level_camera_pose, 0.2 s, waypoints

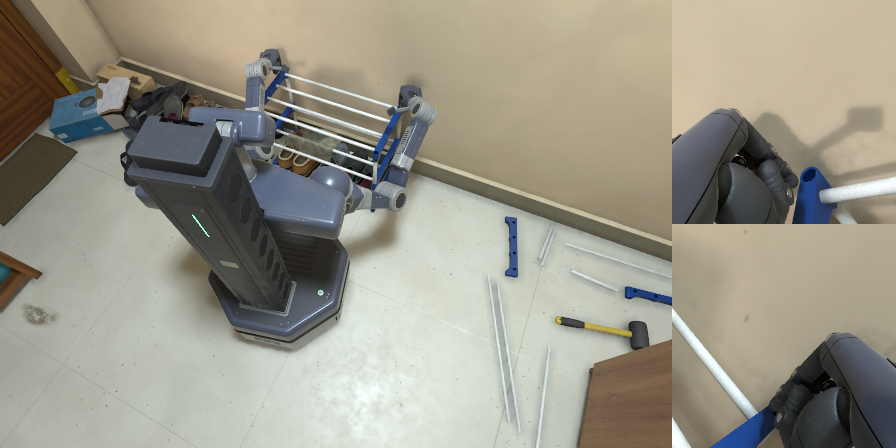R 195 1129 1145, -13 89 43, -7 -44 89, 0, tips 21 44 81, 18 48 125, 6 43 75, -10 40 66, -22 38 59. L -298 1129 1380, 13 90 42, -8 44 -90, 0, tips 21 -44 81, 17 -48 124, 6 -43 75, -10 -40 66, -22 -38 60. Base. Camera 1586, -5 88 48, 100 5 0
R549782536487589543493456589000t500500500i500500500m500500500r500500500l500500500 L425782595513590542492544410000t500500500i500500500m500500500r500500500l500500500 B500500500

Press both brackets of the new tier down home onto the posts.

R549782536487589543493456590000t501501500r500500501 L425782595513590542492543410000t501500500
